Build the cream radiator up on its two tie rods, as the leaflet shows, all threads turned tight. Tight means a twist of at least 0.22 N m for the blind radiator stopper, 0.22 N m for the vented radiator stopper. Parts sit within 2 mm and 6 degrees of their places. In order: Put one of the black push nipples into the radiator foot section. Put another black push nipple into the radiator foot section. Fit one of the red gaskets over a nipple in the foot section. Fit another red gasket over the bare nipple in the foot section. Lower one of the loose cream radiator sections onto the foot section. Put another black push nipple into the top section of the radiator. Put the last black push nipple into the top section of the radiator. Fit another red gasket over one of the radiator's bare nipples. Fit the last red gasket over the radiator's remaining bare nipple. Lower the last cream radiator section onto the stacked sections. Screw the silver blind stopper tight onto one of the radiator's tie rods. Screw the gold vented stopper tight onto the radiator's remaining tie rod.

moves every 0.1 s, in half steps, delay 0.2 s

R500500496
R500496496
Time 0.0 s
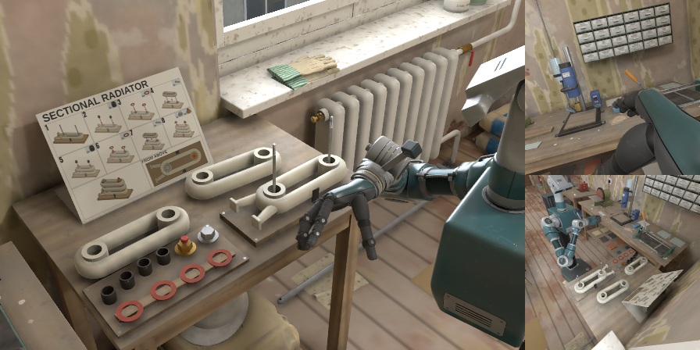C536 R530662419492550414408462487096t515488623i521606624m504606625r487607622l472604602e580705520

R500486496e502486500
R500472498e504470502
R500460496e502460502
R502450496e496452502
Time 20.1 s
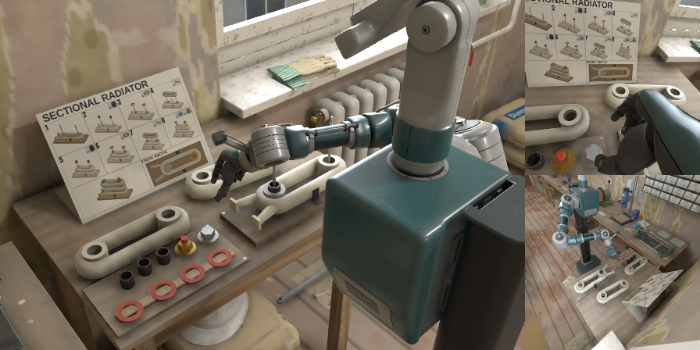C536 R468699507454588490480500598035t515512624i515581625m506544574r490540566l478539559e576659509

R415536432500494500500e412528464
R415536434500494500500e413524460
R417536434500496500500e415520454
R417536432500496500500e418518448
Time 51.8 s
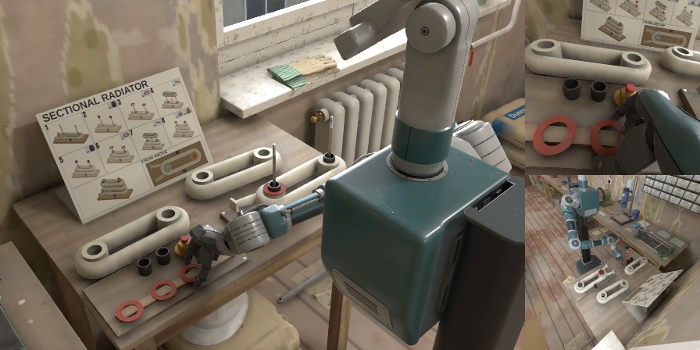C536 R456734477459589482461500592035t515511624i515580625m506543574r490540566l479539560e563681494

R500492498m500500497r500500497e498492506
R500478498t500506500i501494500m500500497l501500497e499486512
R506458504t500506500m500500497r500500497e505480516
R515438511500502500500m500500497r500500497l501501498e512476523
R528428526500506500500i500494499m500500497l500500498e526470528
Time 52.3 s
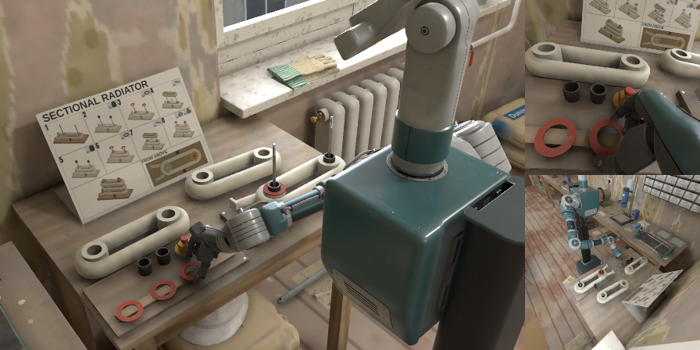C536 R457731477459589482461500592034t515511624i515579625m506543571r490540563l479539557e562680495

R541428541500510500500e540466533
R552430552500512500500m500501498r500501498l500501498e550462532
R558432554500512500500e556462530
R560436554500512500500e558460528
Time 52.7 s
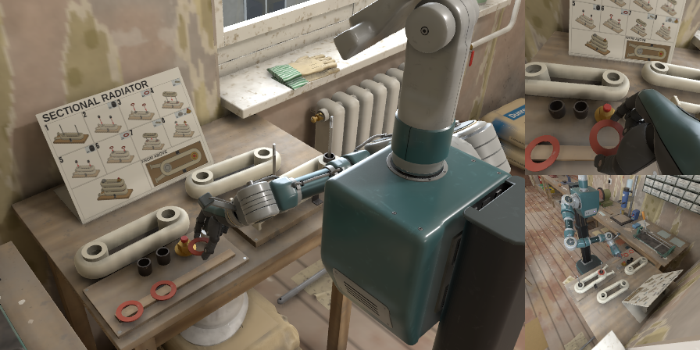C536 R463716484458589485466500594034t515511625i515578625m506544568r490540561l479540555e567674501

R558438556500512500500e558460524
R558434558500514500500e559458520
R558434556500514500500e559456516
R558436556500512500500e563452515
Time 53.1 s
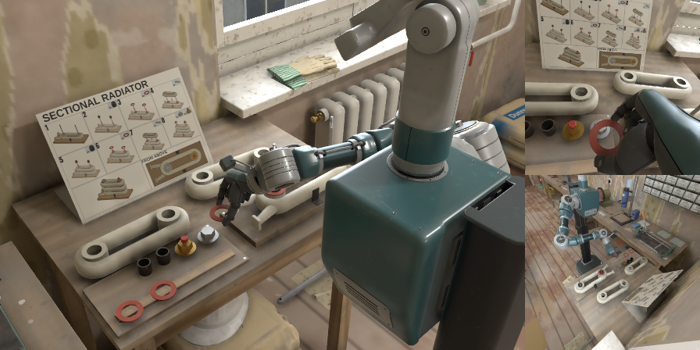C536 R476703497456589488475500597035t515511625i515578625m506545567r490541559l479541553e580666507

R560436556502512498500
R562438559502514498500
R562444559500514500500
R564452563500514500500
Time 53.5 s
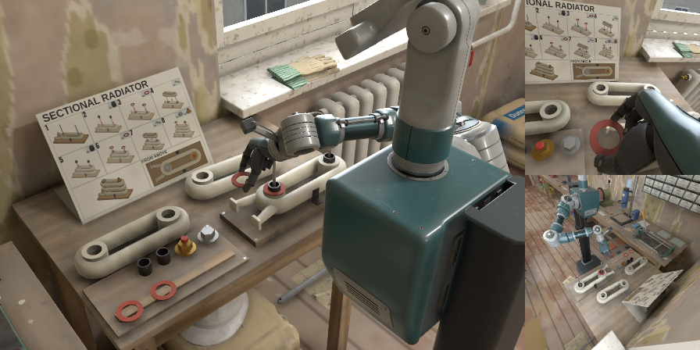C536 R489689510456589493484500599035t515511625i515578625m506545567r490541559l479541553e592656510

R567460565500512500500
R569468567500514500500e571456487
R573478569500514500500
R573486571500514500500
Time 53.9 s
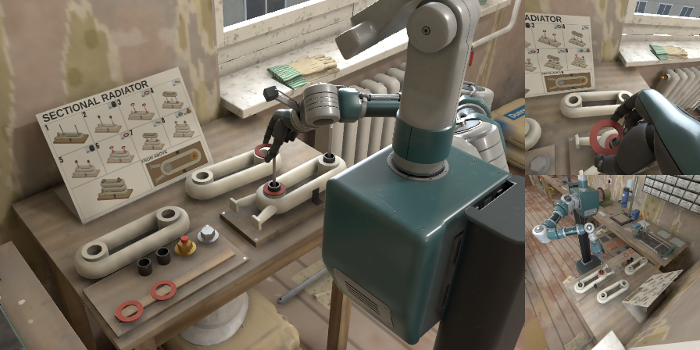C536 R502680524455589497494500600035t515511625i515578625m506545567r490541559l479541553e606648509

R573496571500514498500
R573500571502514500500
R573504571502512500500
R573502571500512500500
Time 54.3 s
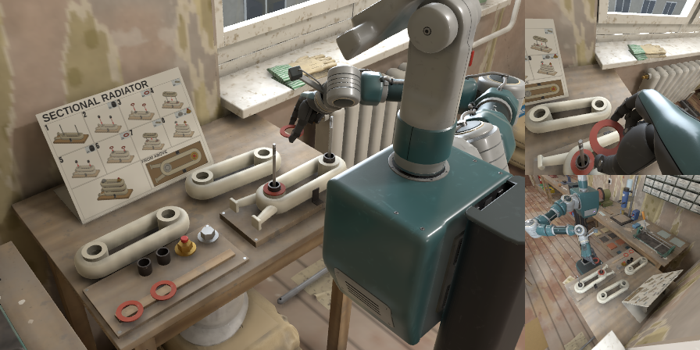C536 R518678540455589502504500600035t515511625i515578625m506545567r490541559l479541553e620641505

R573502571500514500500
R571502567502514500500
R564502561502512500500
R551502550500508498500
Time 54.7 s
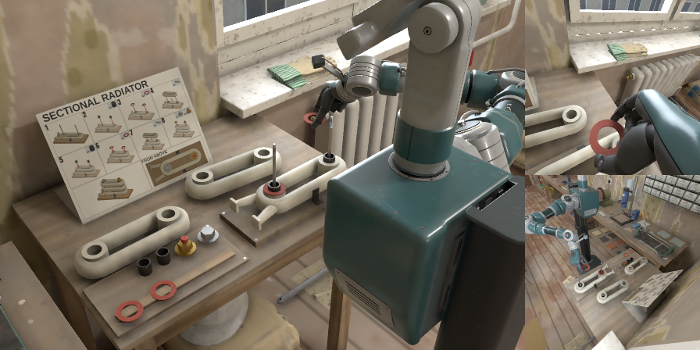C536 R533679557455589506514500599035t515511625i515578625m506545567r490541559l479541553e629637500

R536502535500506498500
R521500520
R510498507502502500500
hold
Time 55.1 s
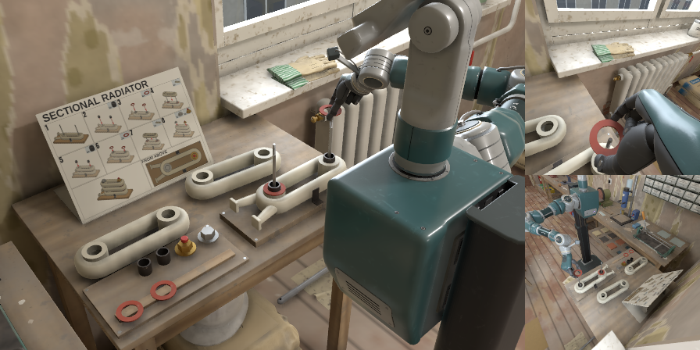C536 R543679567456590509519500598035t515511625i515578625m506545567r490541559l479541553e632635497

R498498496500502500500
hold
R498498496
R500506496
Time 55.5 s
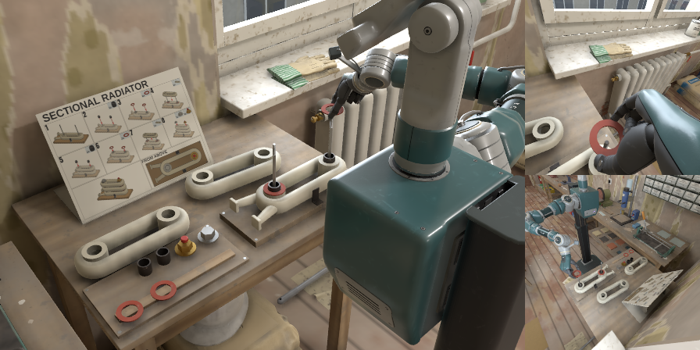C536 R544679567456589509520500598035t515511625i515578625m506545567r490541559l479541553e633635497

R500520496
R500542496
R500564496
R500582496e494512504
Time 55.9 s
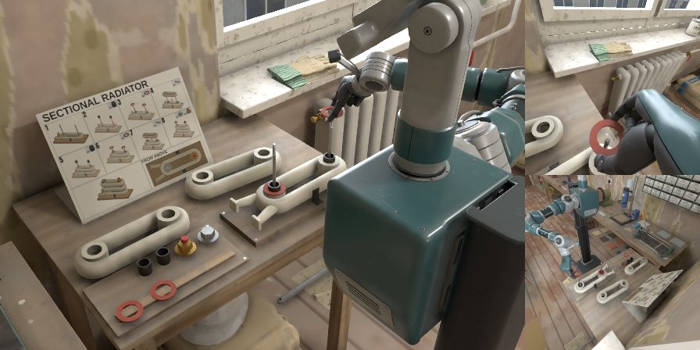C536 R544682567456589509520500598035t515511625i515578625m506545567r490541559l479541553e633635497

R500592496
R500588496
R500580494
R500562496
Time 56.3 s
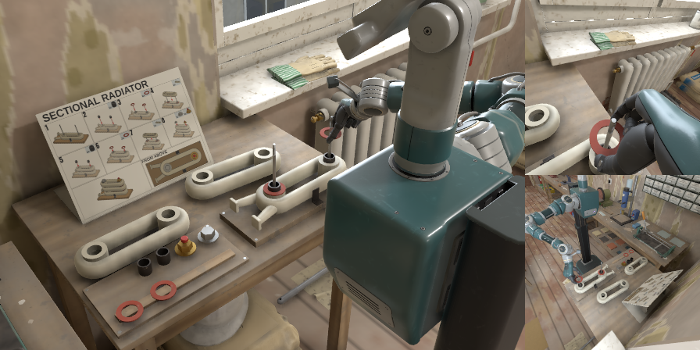C536 R544700567456589509520500598035t515511625i515578625m506545567r490541559l479541553e631638498

R500546496
R500530496
hold
hold
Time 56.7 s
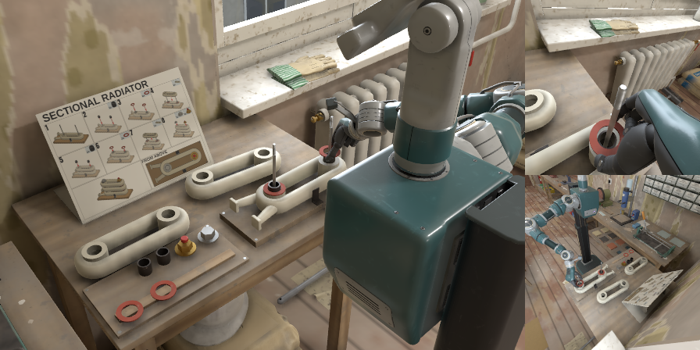C536 R544713567456589509520500598035t515511625i515578625m506545567r490541559l479541553e629643498

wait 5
R500498498
hold
R500502498
R500506498
R498510498
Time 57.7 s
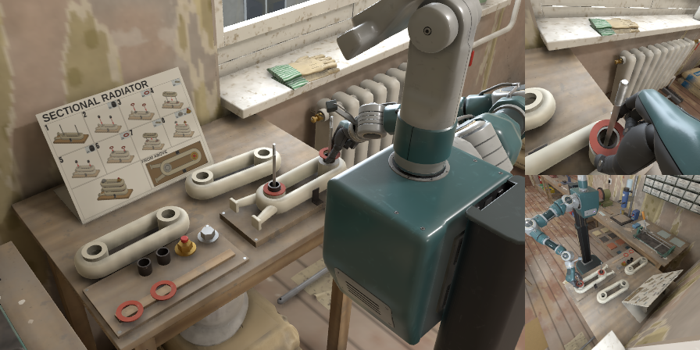C536 R544714567456589509521500598035t515511625i515578625m506545567r490541559l479541553e629644499

R498508498
R500506498
R500506498
R500506496
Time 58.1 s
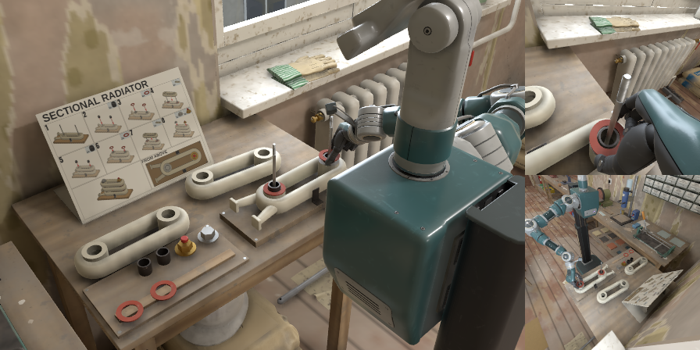C536 R544715567456589509520500598035t515511625i515578625m506545567r490541559l479541553e628645499

R498506496
R498504498
hold
hold
